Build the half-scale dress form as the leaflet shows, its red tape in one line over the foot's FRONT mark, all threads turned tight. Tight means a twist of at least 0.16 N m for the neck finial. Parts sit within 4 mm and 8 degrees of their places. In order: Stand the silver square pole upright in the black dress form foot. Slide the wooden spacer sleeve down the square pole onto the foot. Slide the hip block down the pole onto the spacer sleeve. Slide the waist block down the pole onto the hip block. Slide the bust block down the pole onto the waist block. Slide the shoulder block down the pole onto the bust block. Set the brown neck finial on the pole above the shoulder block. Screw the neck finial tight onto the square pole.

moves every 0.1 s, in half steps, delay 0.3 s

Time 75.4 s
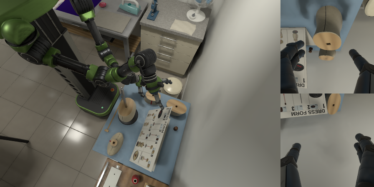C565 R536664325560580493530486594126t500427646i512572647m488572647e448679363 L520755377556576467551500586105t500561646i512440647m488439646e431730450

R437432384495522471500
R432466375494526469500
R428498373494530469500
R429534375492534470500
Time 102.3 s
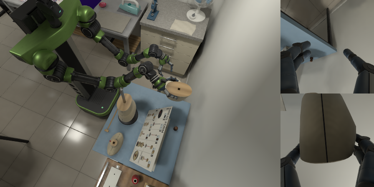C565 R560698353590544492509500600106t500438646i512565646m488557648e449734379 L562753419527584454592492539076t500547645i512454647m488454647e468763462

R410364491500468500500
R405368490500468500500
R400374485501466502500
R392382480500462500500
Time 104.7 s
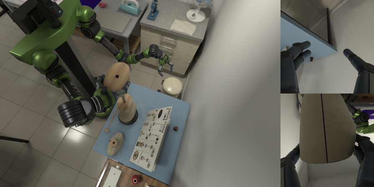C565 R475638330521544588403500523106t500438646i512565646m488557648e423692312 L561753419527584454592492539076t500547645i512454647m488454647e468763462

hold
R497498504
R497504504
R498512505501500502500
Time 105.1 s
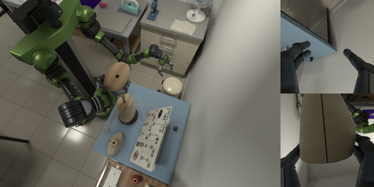C565 R475638330521543588403500523106t500438646i512565646m488557648e423692312 L561753419527584454592492540076t500547645i512454647m488454647e468763462

R500526504
R500538504499500503500
R500552504
R499562503
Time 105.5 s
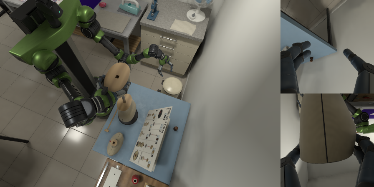C565 R475639330521543588403500523106t500438646i512565646m488557648e424694312 L561753419527584454592492540076t500547645i512454647m488454647e468763462

R499570503
R499576503
R502582503
R502586503
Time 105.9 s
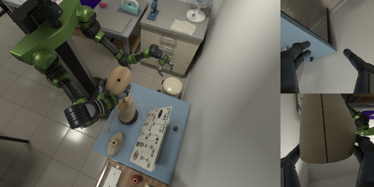C565 R476649331520543588403499523106t500438646i512565646m488557648e424701312 L561753419527584454592492540076t500547645i512454647m488454647e468763462

R502592503
R501596502
R501604502
R501608502
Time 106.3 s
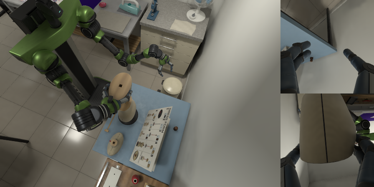C565 R476663331520543588403499523106t500438646i512565646m488557648e423714314 L561753419527584454592492540076t500547645i512454647m488454647e468763462

R499602503
R499588503
R497564504
R497544504t500520502i500478503m500488501
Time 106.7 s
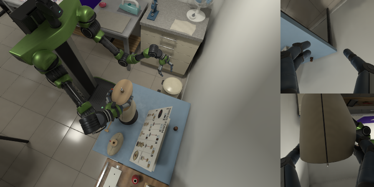C565 R477681331520543588403499523106t500438646i512565646m488557648e420729317 L561753419527584454592492539076t500547645i512454647m488454647e468763462

R497524504t500507501i500492501m500496500
R498512501t500499500i500501500m500501500
Rt500498500i500502500m500502500
Rt500497500i500503500m500503500
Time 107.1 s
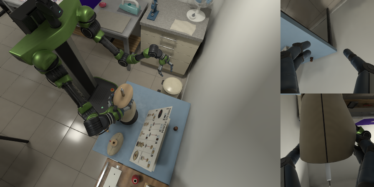C565 R477692331520543588403499523106t500438646i512565646m488557648e417740321 L561753419527584454592492539076t500547645i512454647m488454647e468763462

hold
R499500503
Rm500501501
hold
hold
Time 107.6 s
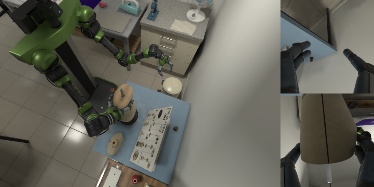C565 R477693331520543588403499523114t500434646i512569646m488561647e417741321 L561753419527584454592492540076t500547645i512454647m488454647e468763462

hold
Rm500499500
hold
R498498505
hold
hold
R499498503
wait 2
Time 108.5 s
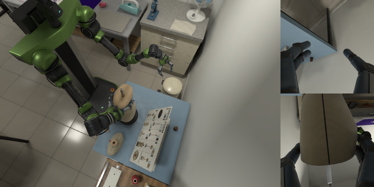C565 R477693331520543588403499523114t500434646i512569646m488562648e417741322 L561753419527584454592492540076t500547645i512454647m488454647e468763462

R496490493t500494500i500505500m500509499 L494486490497500499500
R495480482t500493500i500505501 L488472475496500497500
R489462460i500503501m500508499 L477446447493500495500
R484446443i500499501m500504499 L467424425489500492500
R473432423499504498500 L459404406488500491500
R463422413497510499500 L454394398485500490500
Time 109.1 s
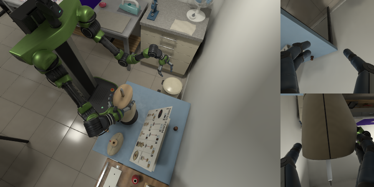C565 R476692329520543588403499523126t500428646i512574646m488569647e417740321 L560750416528583453591492540076t500547645i512454647m488454647e469762461

R449416405496516497500 L450392395485500490500
R439412399494522497500 L448390396484502488500
R432410396493526495500 L445390398484502488500
R429408395493528495500 L443390399482502489500
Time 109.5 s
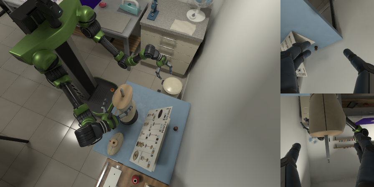C565 R472681316523544587403499526126t500427646i512572647m488571647e415729313 L554735400532578447591490540076t500547645i512454647m488454647e469758452

R426408397493528492500 L441390400482502489500
R424408398493530492500 L438390402482504489500
R424412403494530494500 L436390403482504489500
R428418412494528494500 L434390407482504489500
